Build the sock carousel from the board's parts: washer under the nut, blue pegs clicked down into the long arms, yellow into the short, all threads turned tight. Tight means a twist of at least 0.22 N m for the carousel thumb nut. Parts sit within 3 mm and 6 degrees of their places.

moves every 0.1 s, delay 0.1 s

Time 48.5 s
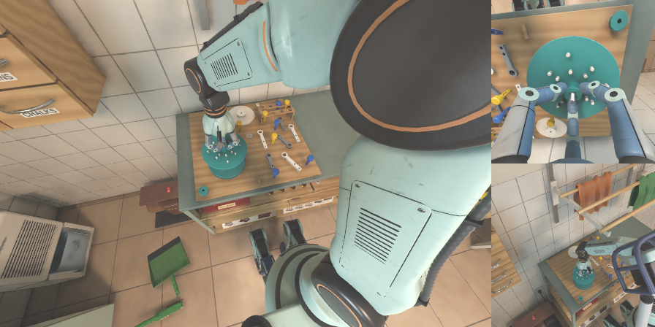C560 R483616334501600498407502537022t500481646i516510646m483509646e534514278

Rt500500501i499500500m501500500
R500498500t500498500i502501500m498501500
R500496500t500496500i503502500m497502500
R500488500t500494499i506503499m495503499
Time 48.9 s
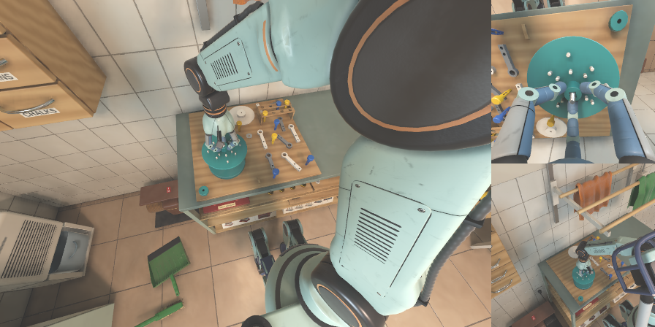C560 R483615334501600498407502537026t500479646i518511647m481510647e534514278

R500480500t500494500m496503500
R500479500t500497500i504502500
R504482500
R519486504500499500500
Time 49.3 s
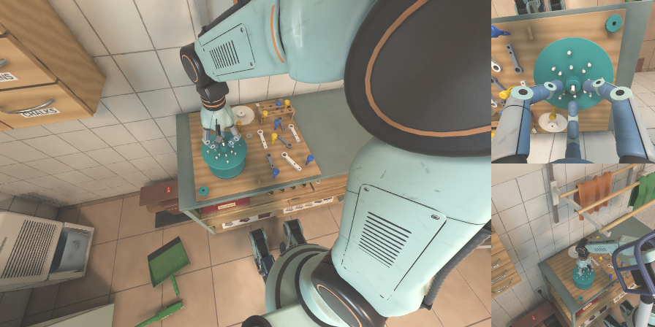C560 R484607334501600498407502537037t500473646i523514646m477513646e536513275

R536491507501498501500
R547502509501497501500
R551514510501497500500
R551523510501498500500
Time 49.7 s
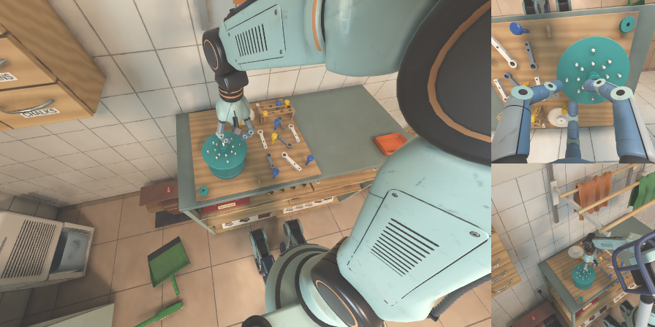C560 R500606337500600499406500533038t500473646i523514646m477513646e543510271

R547529508501498500500
R544536508501498500500
R537541507501498500500
R527544505
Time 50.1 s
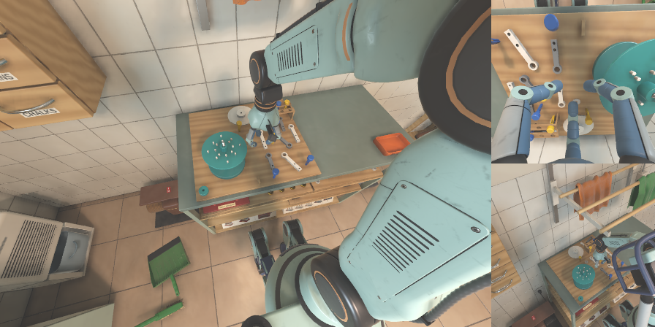C560 R520620341499600500405499531038t500473646i523514646m477513646e545511274

R517543503
R508535501
R502522500
R500511499
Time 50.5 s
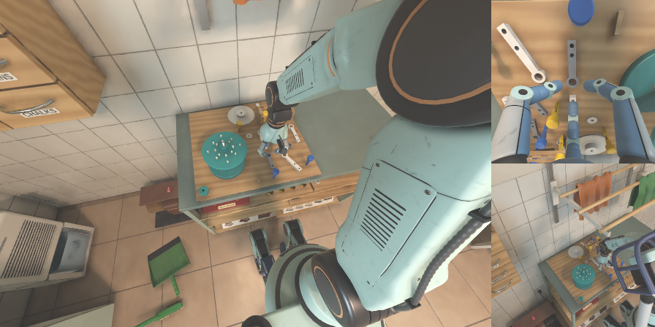C560 R526637342499600501405499530038t500473646i523514646m477513646e544515282

hold
hold
hold
R500505500501499500500
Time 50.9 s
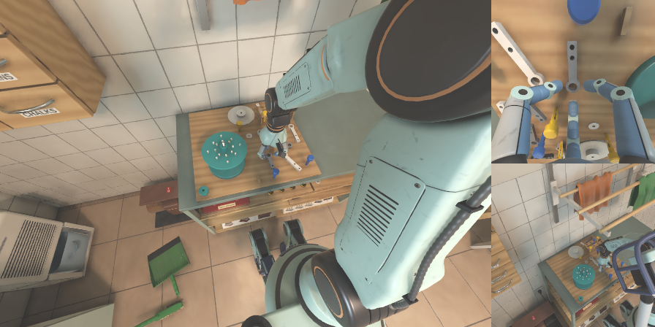C560 R526638342499600501405499530038t500473646i523514646m477513646e543515283

R501510499
R501512499500499500500
R500510500
R500506500
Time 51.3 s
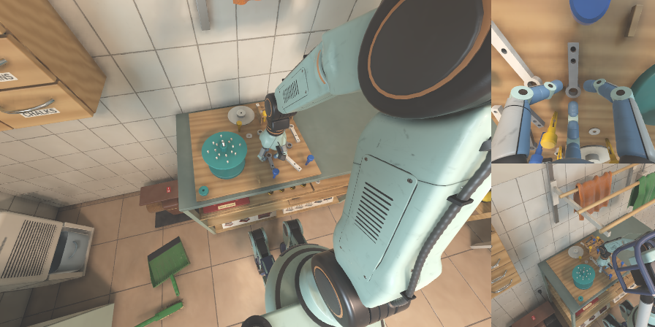C560 R527643342499600502404499529038t500473646i523514646m477513646e543516285

hold
Rm501500500
Rt500503499i496497498m505497498
Rt500506498i491494497m509495497
Rt500509497i489493495m511493495
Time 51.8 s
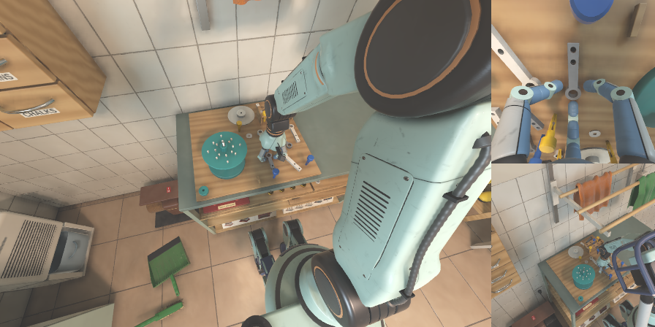C560 R527643342499600502404499529033t500475645i521513645m480512645e543516286

Rt500507498i491495497m509495497
Rt500495502i505503503m495503503
Rt500498501i502501502m499501502
Rt500503499i496498499m504498498
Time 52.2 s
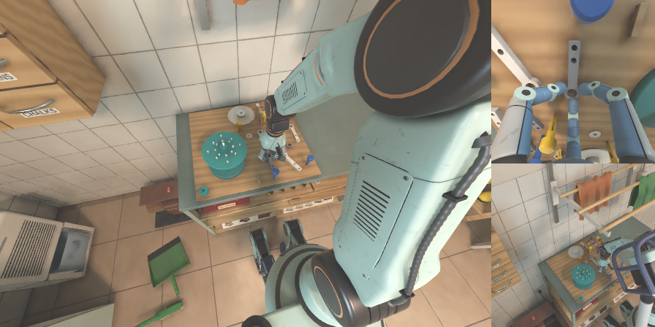C560 R527643342499600502404499529025t500477645i517510645m483510645e543516285

Rt500508498i490494496m510494496
Rt500507498m509495496
Rt500506498
R500499500t500507498
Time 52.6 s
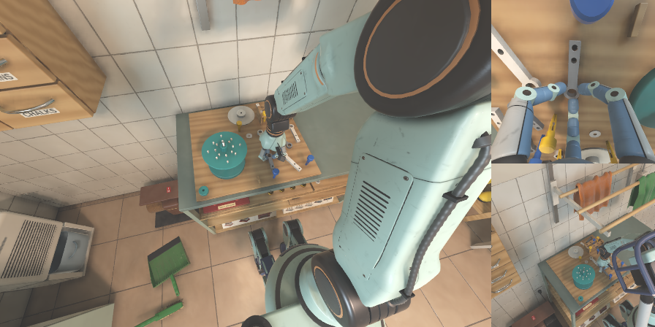C560 R527643342499600502404499529020t500479645i515509644m486508644e543516285

R500497500
R500493500
R500488500
R494478500499498500500
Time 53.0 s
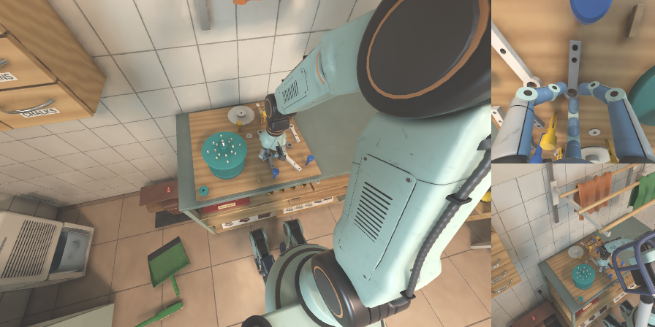C560 R527641342499600502404499529020t500480645i515509644m486508644e543515283

R484465501499494500500
R474459502500490500500
R466458503500487500500
R462458503500486500500
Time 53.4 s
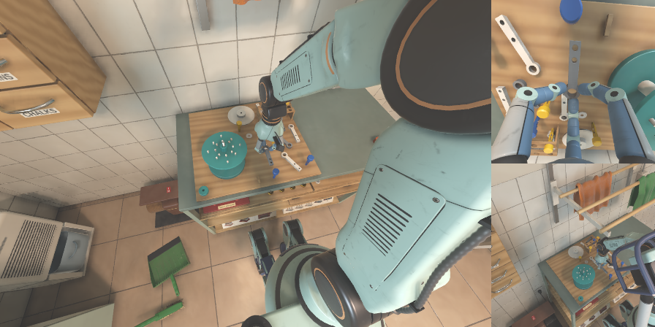C560 R518625343499600502402499518020t500480645i515509644m486508644e543512276

R461459502500486500500
R459462503500485500500
R454465503499483500500
R451474503499482500500
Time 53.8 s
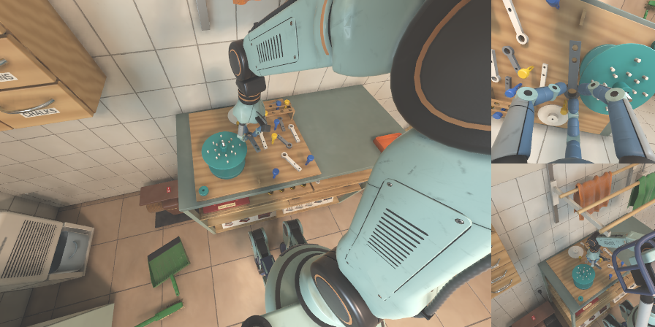C560 R500608344500600502400500495020t500480645i515509644m486508644e540512275

R446482504500480501500
R444493504500479501500
R443502503499479501500
R451514503500482501500
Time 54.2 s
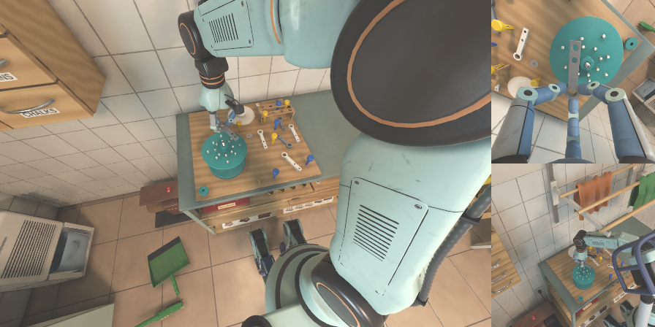C560 R477601345500600501406500465020t500480645i515509644m486508644e529518282

R461526503500486501500
R478529501500492500500
R492525501t500507497i493495497m506495497
R500515500
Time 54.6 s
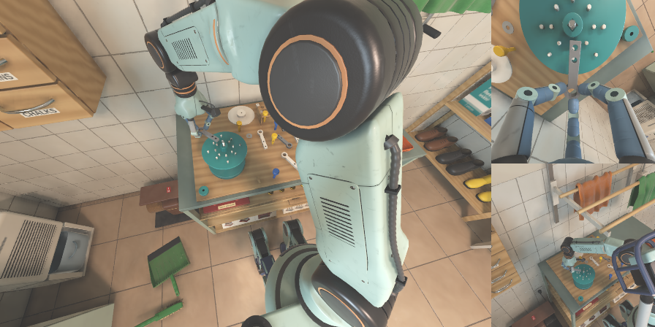C560 R462611346500600501414500449020t500480645i515509644m486508644e521524287

R501506500500500501500
hold
hold
hold
